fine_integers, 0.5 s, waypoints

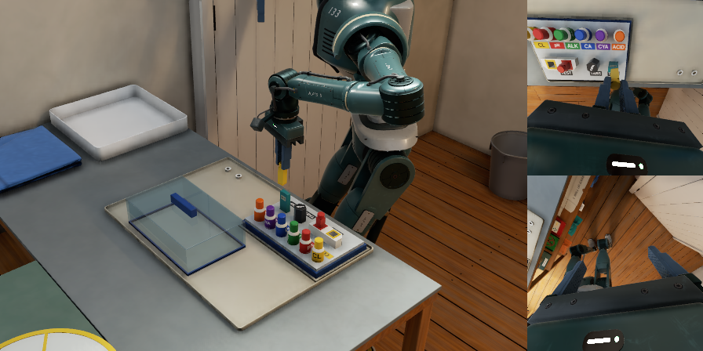R 306 -294 350, 0 0 -100, 0 -100 0, 110. L 265 342 175, 0 -1 -100, 45 -89 1, 16. Base. Camera 353 1710 985, -2 -85 -53, -100 3 0
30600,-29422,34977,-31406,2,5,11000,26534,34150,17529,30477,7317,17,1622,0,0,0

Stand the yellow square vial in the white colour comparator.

30614,-29438,34971,-31413,1,1,11000,17361,46051,16432,30980,5386,-42,0,2,-1,-1
